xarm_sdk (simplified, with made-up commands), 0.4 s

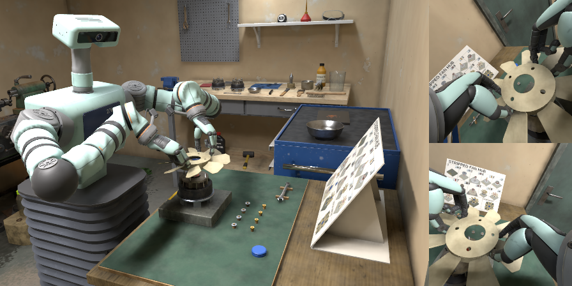R 428 -71 200, 17 47 -87, 95 -31 1, 17, tips 10 20 104, 12 61 105, 5 37 60. L 459 26 200, -4 -14 -99, -95 31 -1, 18, tips 13 -18 105, 13 -61 105, 5 -36 63. Base. Camera 885 -912 583, -37 87 -32, 93 37 -4
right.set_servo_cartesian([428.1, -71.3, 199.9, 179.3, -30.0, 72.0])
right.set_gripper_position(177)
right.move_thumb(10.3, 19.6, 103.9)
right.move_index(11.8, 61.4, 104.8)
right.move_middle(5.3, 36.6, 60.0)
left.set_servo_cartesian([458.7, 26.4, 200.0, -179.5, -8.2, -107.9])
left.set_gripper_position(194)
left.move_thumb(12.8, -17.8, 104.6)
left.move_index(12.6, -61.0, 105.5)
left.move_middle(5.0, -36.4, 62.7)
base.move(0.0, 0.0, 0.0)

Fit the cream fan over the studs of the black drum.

right.set_servo_cartesian([416.6, -44.9, 174.9, 179.6, -30.2, 72.2])
right.set_gripper_position(14)
right.move_thumb(13.1, 25.2, 103.1)
right.move_index(12.9, 54.9, 103.8)
right.move_middle(5.3, 36.6, 56.4)
left.set_servo_cartesian([445.9, 48.5, 174.8, -180.1, -8.1, -107.9])
left.set_gripper_position(38)
left.move_thumb(16.5, -20.7, 104.4)
left.move_index(13.6, -57.0, 104.5)
left.move_middle(5.7, -36.6, 62.7)
